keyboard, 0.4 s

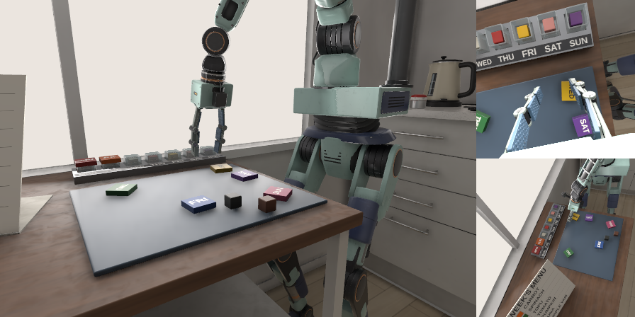R -89 157 810, -13 98 17, 81 1 58, 61. Base. Camera 235, 0 23 97, 100 0 0

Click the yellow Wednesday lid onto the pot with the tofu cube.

> d36 f9 e11
